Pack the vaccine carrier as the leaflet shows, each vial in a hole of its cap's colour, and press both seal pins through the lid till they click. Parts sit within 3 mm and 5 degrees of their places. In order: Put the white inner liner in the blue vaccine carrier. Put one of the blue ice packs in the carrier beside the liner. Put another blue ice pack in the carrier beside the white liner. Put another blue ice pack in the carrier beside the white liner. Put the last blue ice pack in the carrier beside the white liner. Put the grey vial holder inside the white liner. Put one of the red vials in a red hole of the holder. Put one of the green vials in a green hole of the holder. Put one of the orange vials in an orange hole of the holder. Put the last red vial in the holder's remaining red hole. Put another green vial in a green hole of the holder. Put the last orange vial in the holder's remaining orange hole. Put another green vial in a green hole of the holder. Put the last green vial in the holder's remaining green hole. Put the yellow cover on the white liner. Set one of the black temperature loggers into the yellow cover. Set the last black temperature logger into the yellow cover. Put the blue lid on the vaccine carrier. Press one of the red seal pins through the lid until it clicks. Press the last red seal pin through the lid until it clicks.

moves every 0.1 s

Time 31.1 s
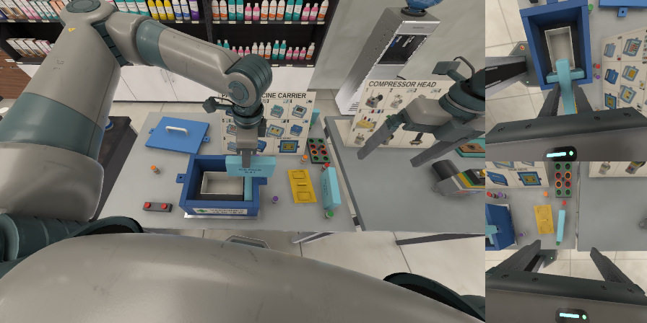C558 R598596309500600500598500482128e660537252 L501612319500600500504500600031e423538352

L424499545e405506474
L429501542500499500500e414507470
L444509532
L462516521
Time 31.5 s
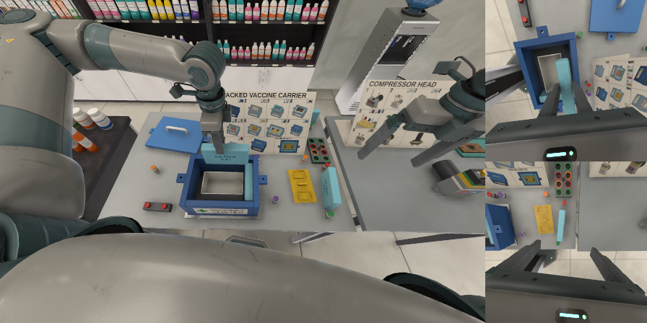C558 R598595309500600500598500482128e661536252 L479613334500600500503500600031e396540344

L480515511
hold
hold
hold
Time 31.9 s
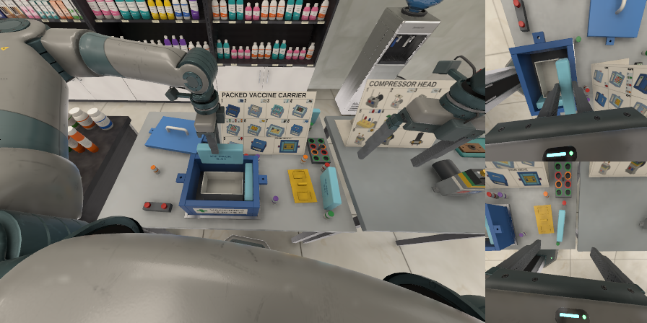C558 R598595309500600500598500482128e660536252 L475616336500600500503500600031e391543342

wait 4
L500498499
hold
hold
L501503498
L501509498
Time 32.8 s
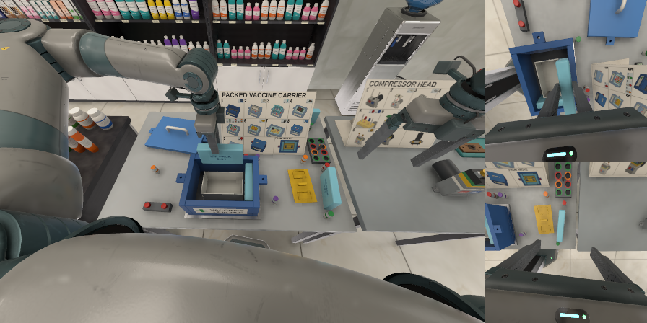C558 R598595309500600500598500482128e660536252 L475617336500600500503500600031e391543342

L501520499
L500530499
L499540499
L499545499
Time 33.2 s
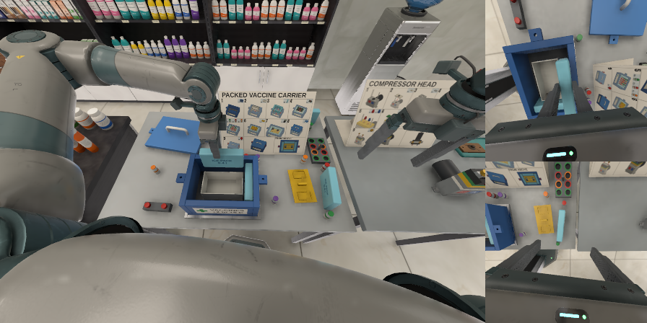C558 R598595309500600500598500482128e660536252 L476623336500600500503500600031e392549342

L499542498
L499535498
L500527498
L500519499e502511500
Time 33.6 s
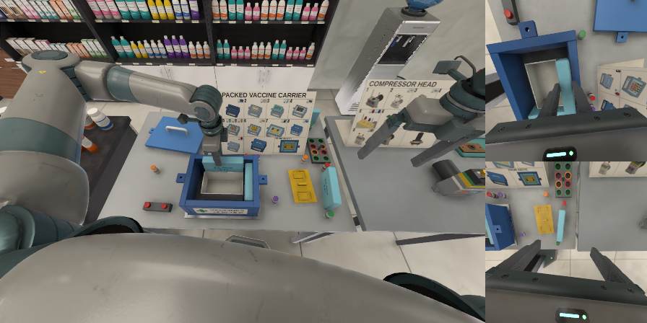C558 R598595309500600500598500482128e661536252 L476638335500600500503500600031e392557342

L500511499e502507500
Le501502500
L499501499
hold
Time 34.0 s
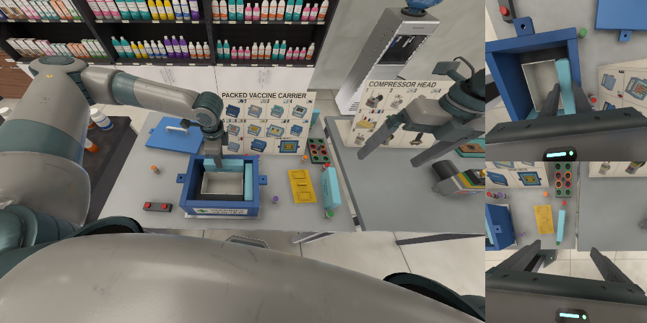C558 R598596309500600500598500482128e660537252 L476642336500600500503500600031e393559342

hold
hold
L499499499500500500510
L499499499500500500508
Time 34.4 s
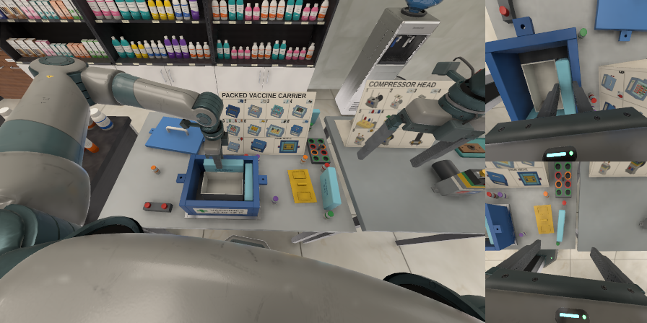C558 R598596309500600500598500482128e660537252 L476642336500600500503500600041e392559342

hold
hold
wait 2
R497509500500500500460 L498491499
R496522502500500500460 L495483502
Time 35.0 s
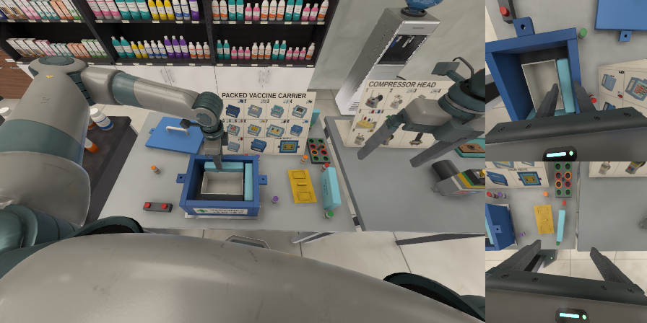C558 R598596309500600500598500482113e661537252 L476641336500600500503500600039e392559342

R493543505500499500460 L482477511
R490559508501499500464 L467477521
R488572510501498500500 L453478530
R487577511 L445480535e453483469
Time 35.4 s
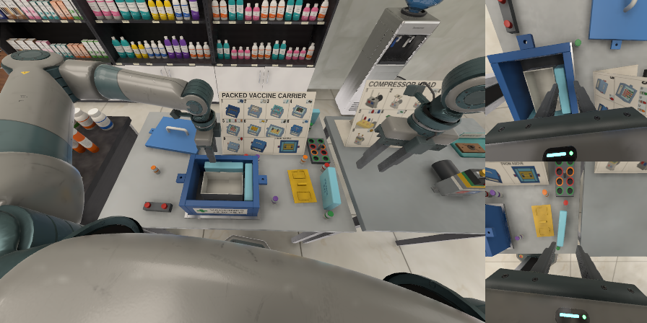C558 R596612312500600500598500482052e660543256 L468635341500600500503500600039e384554338

R487579511501498500500e492533524 L443483536e455484469
R488576510e491530524 L447488533
R489564508 L460498525
R492549506501499500500 L474508516
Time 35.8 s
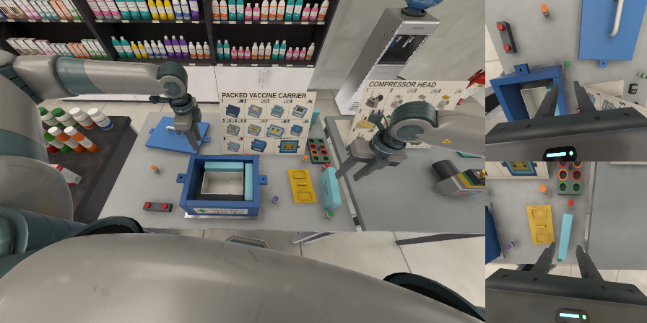C558 R592636315500600500599500484052e658553264 L452631352500600500503500600039e371550329

R495530504 L487510508
L494507503
hold
hold
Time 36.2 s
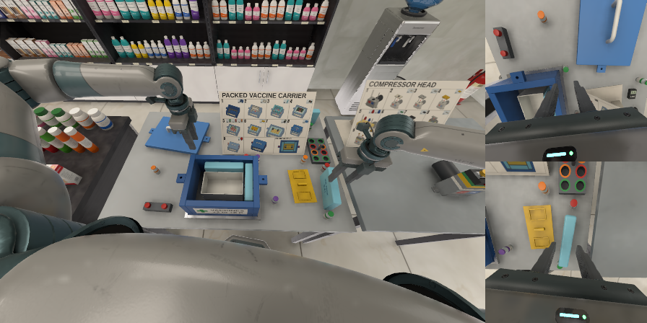C558 R591643316500600500599500485052e657556266 L449633354500600500503500600039e369551327

hold
hold
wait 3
R501499499
hold
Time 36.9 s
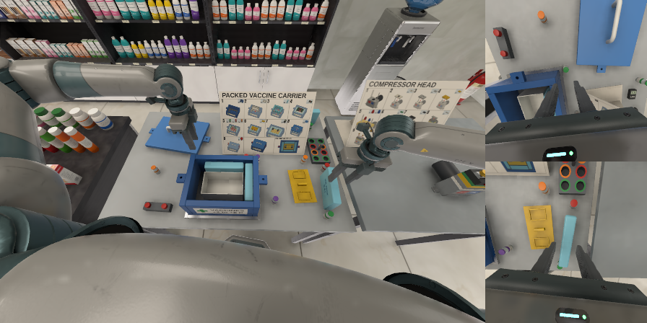C558 R591644316500600500599500485052e657556266 L449633354500600500503500600039e369551327

hold
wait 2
R500504499
R500509499499500500500
R500516499
